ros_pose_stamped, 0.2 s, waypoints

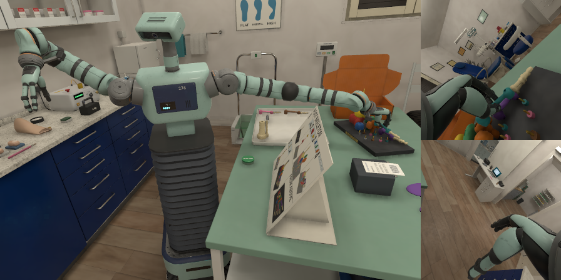R 392 -400 396, 0 0 -100, 100 0 0, 81, tips 13 -10 103, 18 89 104, 3 90 105. L 227 925 90, -10 35 -93, -5 -94 -35, 6, tips 13 -29 104, 18 -47 105, 3 -48 105. Base. Camera 1216 57 600, -90 7 -44, 11 99 -8
right_pose: {position: {x: 0.3923, y: -0.3998, z: 0.3962}, orientation: {x: -0.707, y: -0.707, z: -0.001, w: 0.001}}
right_gripper: {position: 0.0806}
right_thumb: {thumb_x: 0.0126, thumb_y: -0.0104, thumb_z: 0.1033}
right_index: {index_x: 0.0178, index_y: 0.0890, index_z: 0.1043}
right_middle: {middle_x: 0.0034, middle_y: 0.0896, middle_z: 0.1053}
left_pose: {position: {x: 0.2265, y: 0.9246, z: 0.0896}, orientation: {x: -0.983, y: 0.017, z: 0.052, w: 0.178}}
left_gripper: {position: 0.0058}
left_thumb: {thumb_x: 0.0129, thumb_y: -0.0295, thumb_z: 0.1042}
left_index: {index_x: 0.0180, index_y: -0.0474, index_z: 0.1054}
left_middle: {middle_x: 0.0032, middle_y: -0.0483, middle_z: 0.1047}
base: {forward: 0.0000, left: 0.0000, turn_left: 0.000}

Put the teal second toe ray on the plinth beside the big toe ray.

right_pose: {position: {x: 0.3917, y: -0.4000, z: 0.3962}, orientation: {x: -0.707, y: -0.707, z: -0.002, w: 0.001}}
right_thumb: {thumb_x: 0.0126, thumb_y: -0.0103, thumb_z: 0.1033}
left_pose: {position: {x: 0.2306, y: 0.9271, z: 0.0764}, orientation: {x: -0.981, y: 0.034, z: 0.046, w: 0.183}}
left_gripper: {position: 0.0000}
left_thumb: {thumb_x: 0.0138, thumb_y: -0.0408, thumb_z: 0.1004}
left_index: {index_x: 0.0174, index_y: -0.0399, index_z: 0.1026}
left_middle: {middle_x: 0.0034, middle_y: -0.0448, middle_z: 0.1031}
